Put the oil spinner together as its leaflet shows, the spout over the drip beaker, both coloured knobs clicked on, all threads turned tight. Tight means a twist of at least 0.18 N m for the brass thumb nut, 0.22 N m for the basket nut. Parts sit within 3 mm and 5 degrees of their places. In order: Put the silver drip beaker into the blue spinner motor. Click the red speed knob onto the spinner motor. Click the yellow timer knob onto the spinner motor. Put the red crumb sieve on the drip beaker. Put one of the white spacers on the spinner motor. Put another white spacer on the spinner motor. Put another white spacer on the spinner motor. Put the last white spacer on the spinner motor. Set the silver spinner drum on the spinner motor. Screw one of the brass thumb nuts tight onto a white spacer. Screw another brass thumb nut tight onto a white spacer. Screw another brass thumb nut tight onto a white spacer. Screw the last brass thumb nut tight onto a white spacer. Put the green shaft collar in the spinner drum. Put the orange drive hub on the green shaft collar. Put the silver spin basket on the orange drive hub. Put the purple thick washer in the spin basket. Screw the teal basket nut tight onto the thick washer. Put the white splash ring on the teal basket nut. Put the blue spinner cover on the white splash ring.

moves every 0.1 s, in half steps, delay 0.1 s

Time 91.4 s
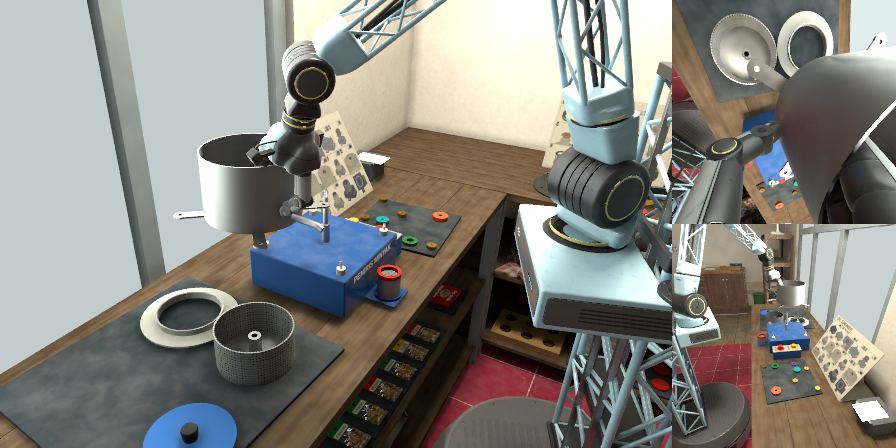C528 R476616487480596520433472569000t500486675i530512678m500506677r470511678e590485475

R587474576
R587482576
R585488577505498502500
R578494571
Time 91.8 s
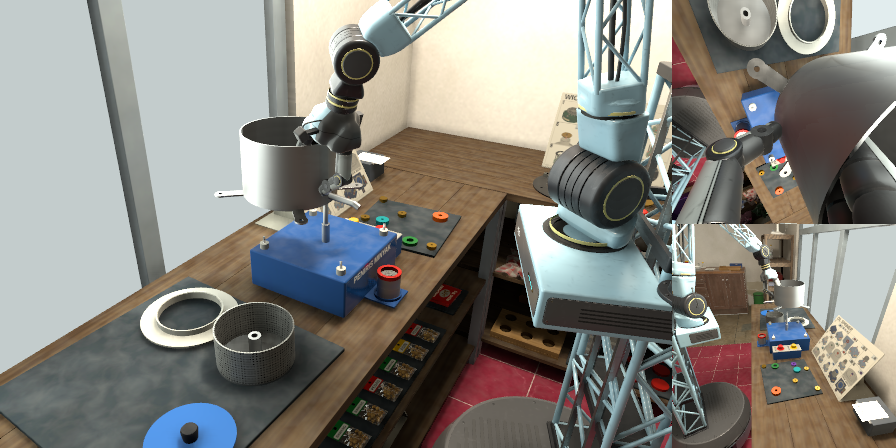C528 R493612501479596520433471569000t500486675i530512678m500506677r470511678e603481482

R570500562
R553504547
R538502534i500485493m500492496r500485493
R521498519
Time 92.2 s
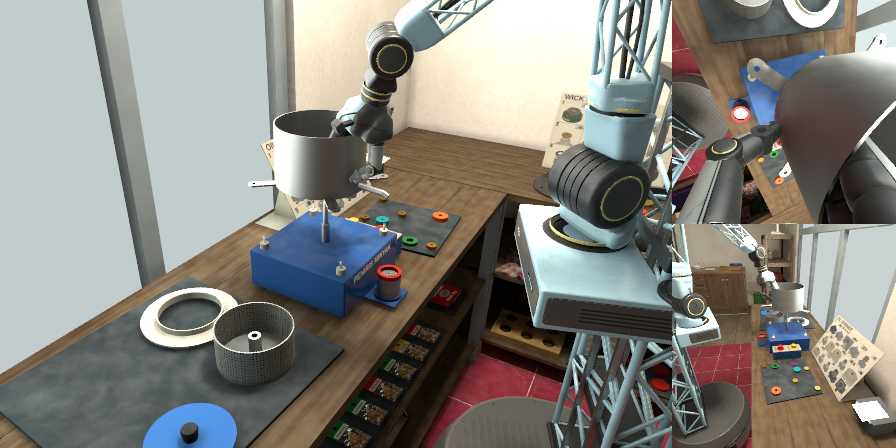C528 R507612514479596520433471568000t500486675i530512678m500506677r470511678e616480487

R510498509
hold
R498496501505500502500
R498496501506500504500
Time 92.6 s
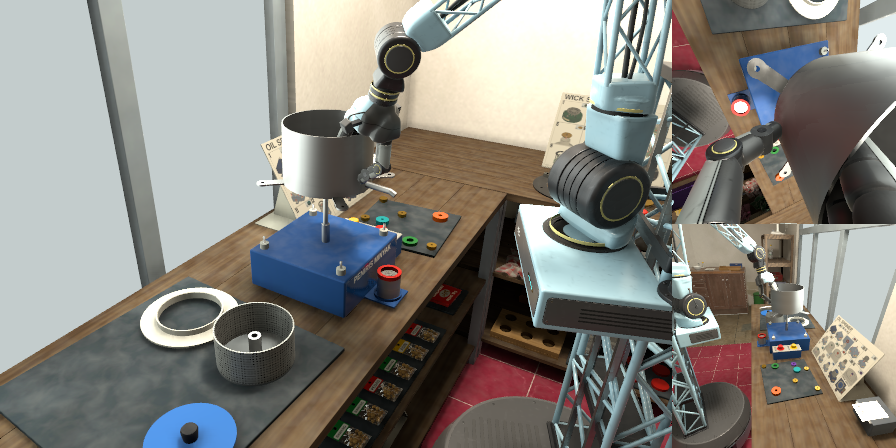C528 R510613517479596521433471568000t500486675i530512678m500506677r470511678e619480488

R500496500
hold
hold
R498506501501498502500
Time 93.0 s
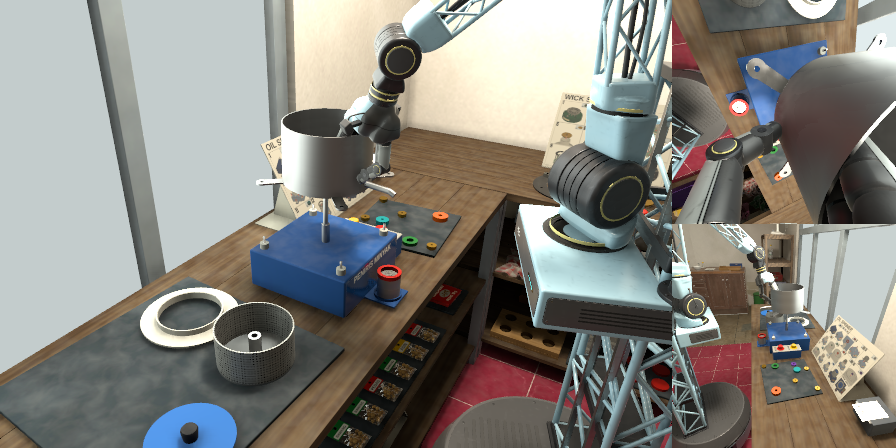C528 R510613517478595522433469568000t500486675i530512678m500506677r470511678e619480488

R497520503498496501500
R497532503
R498538501
R502544499503500501500
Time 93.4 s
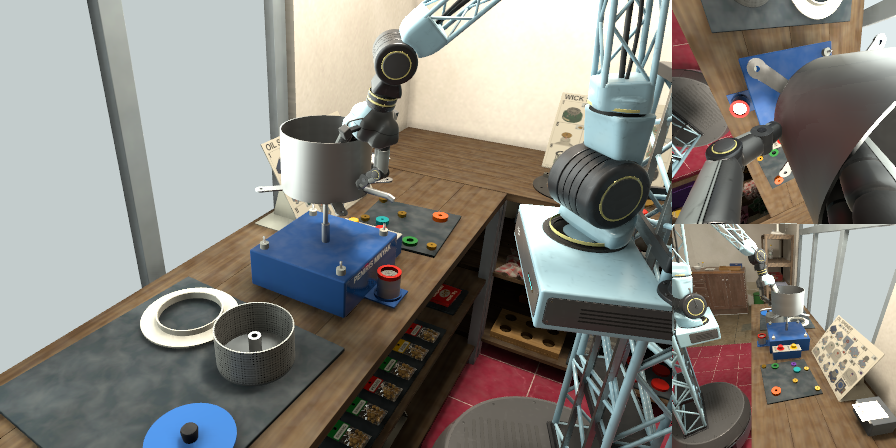C528 R510617517479596519431471567000t500486675i530512678m500506677r470511678e615480487

R502552499
R501556502
R501558502
R500556500
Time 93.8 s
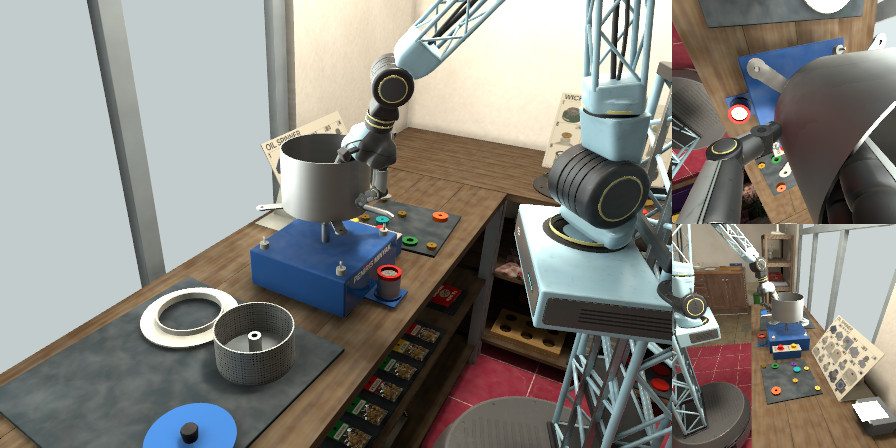C528 R510630517480596519431472567000t500486675i530512678m500506677r470511678e601482484

R500552500e447514481
R501544502
R503532501
R501516502
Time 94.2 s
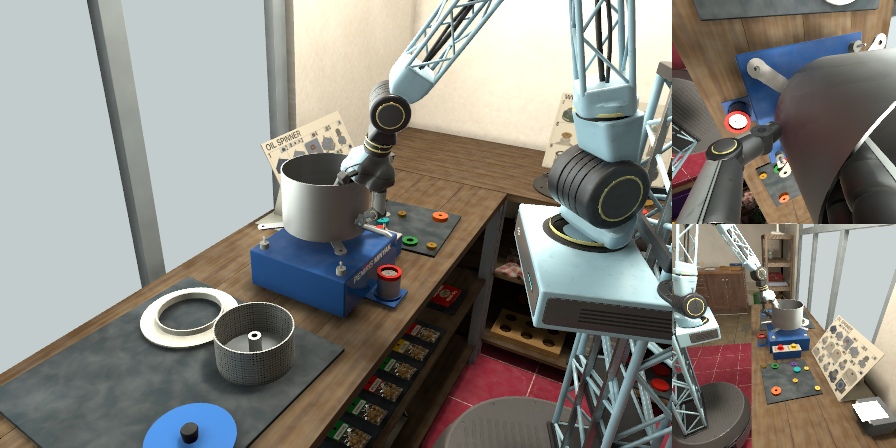C528 R510641517480596519431472567000t500486675i530512678m500506677r470511678e592484482

R500504500
hold
R501498502
hold
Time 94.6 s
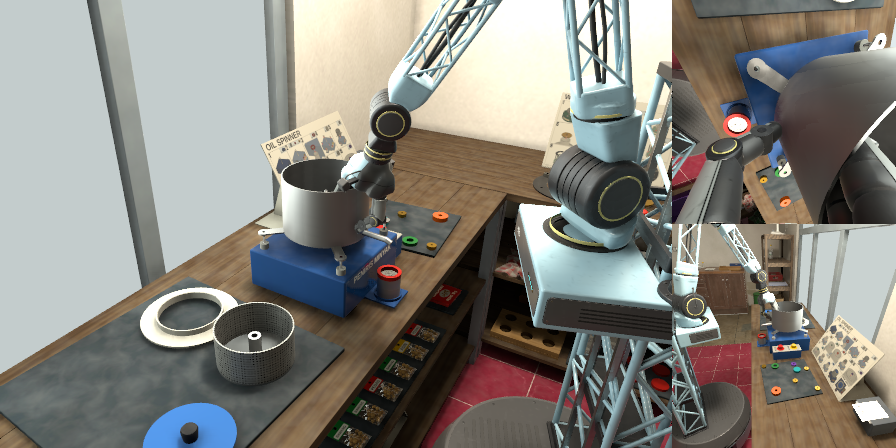C528 R510644517480596519431472567000t500486675i530512678m500506677r470511678e590484481

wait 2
R500498500
R500502500
R500506500
R501508502
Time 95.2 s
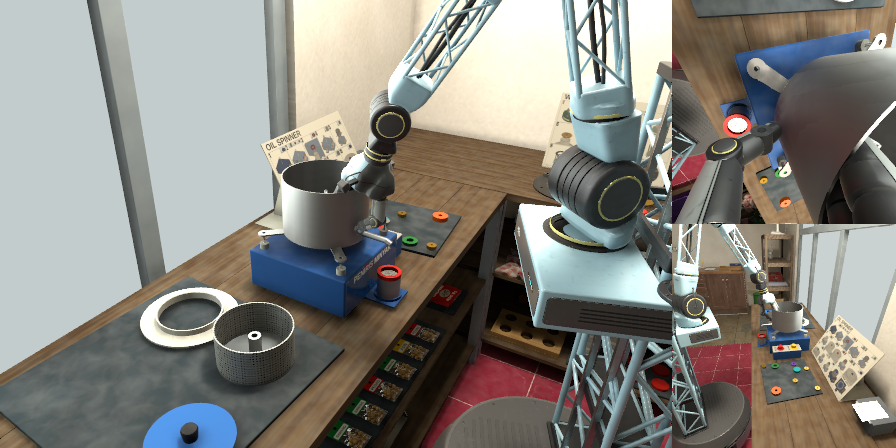C528 R510645517480596519431472567000t500486675i530512678m500506677r470511678e589485481

R501508502
R500508500
R500506500
R501506502i500484493m500493497
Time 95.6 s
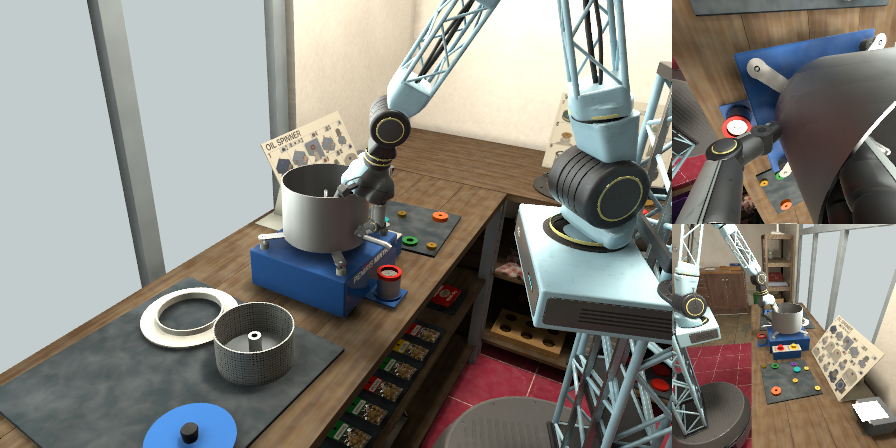C528 R510647517480596519431472567000t500486675i530512678m500506677r470511678e586485481

R501508502
R501508502
R501508502
R501506502
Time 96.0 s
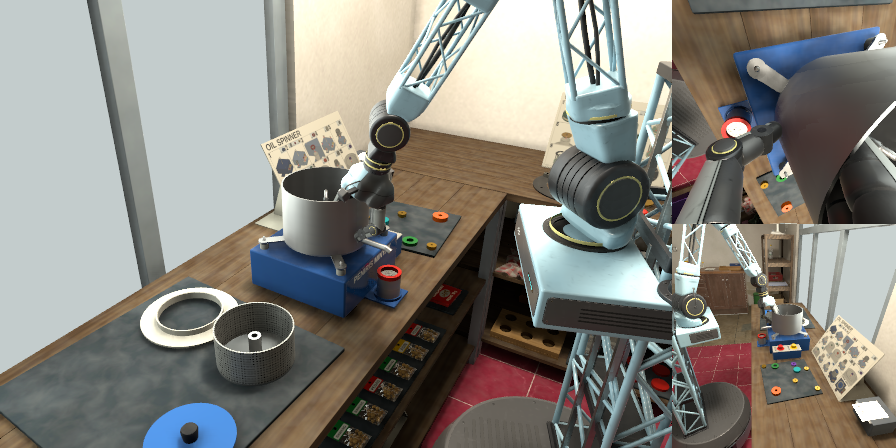C528 R510650517480596519431472567000t500486675i530512678m500506677r470511678e583486481

R500504500
R500496500
hold
hold
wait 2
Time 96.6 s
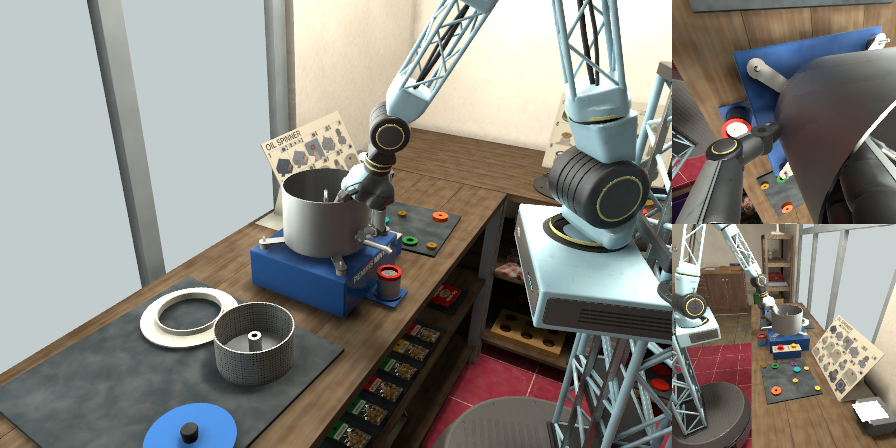C528 R510650517480596519431472567000t500486675i530512678m500506677r470511678e583486481

hold
R499500503500500500500t500517492i500489495m500495498r500490496
Rt500504498i500497499m500499499r500498499
Rt500499500i500501500m500501500r500501500
hold
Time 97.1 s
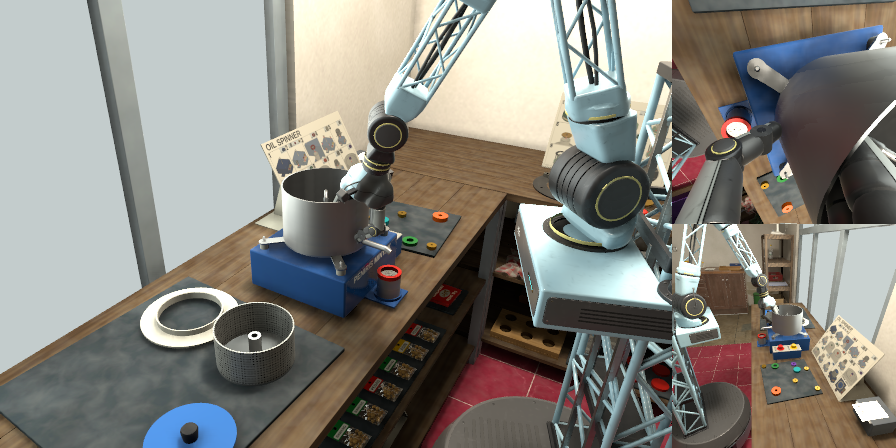C528 R510650517480596519431473567000t500485675i530513678m500508677r470512678e583486481

Rt500499500i500501500m500501500r500501500
Rm500501500
Rt500497500i500503500m500504500r500503500
Rt500492499i500508499m500511500r500508499
Rt500487500i500512499m500513501r500513499
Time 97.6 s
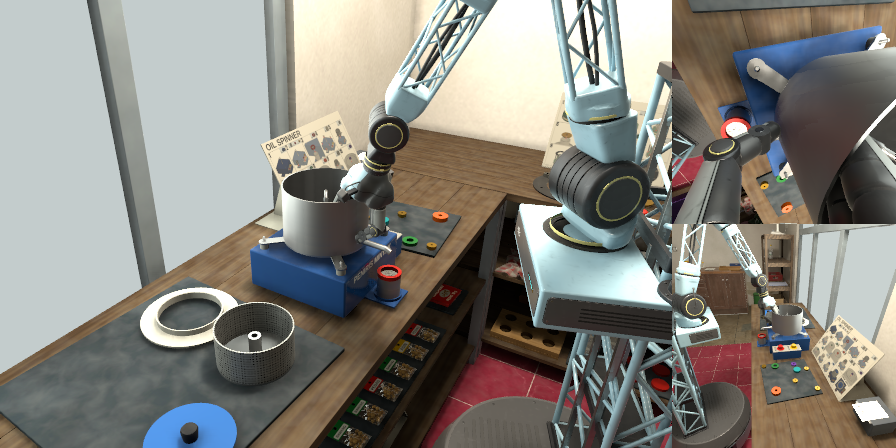C528 R510650517480596519431472567004t500482676i530515678m500510677r470515678e583486481

Rt500491500m500511501r500512499
Rt500496501i500504501r500505501
Rr500500501
Rt500501500i500498500
